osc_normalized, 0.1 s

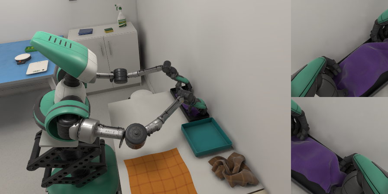R 772 -113 22, 0 15 -99, 99 12 2, 46, tips 15 16 124, 21 78 125, 4 77 125, -13 78 122, -27 80 110. L 772 65 30, 0 -14 -99, -99 12 -1, 46, tips 15 -17 124, 21 -78 125, 4 -78 125, -13 -77 122, -28 -79 110. Base. Camera 331 -846 802, 15 77 -63, 97 -24 -5

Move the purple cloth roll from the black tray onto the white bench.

[0.000, 0.000, 0.000, 0.000, 0.000, 0.000, -0.09, 0.000, 0.000, 0.000, 0.001, 0.006, 0.000, 0.000, 0.008, 0.007, 0.000, 0.000, 0.000, 0.000, 0.000, 0.000, 0.000, 0.000, 0.000, 0.000, 0.000, 0.000, -0.06, 0.000, 0.000, 0.000, 0.000, 0.000, 0.000, 0.000, 0.000, 0.000, 0.000, 0.000, 0.000, 0.000, 0.000, 0.000, 0.000, 0.000, 0.000]
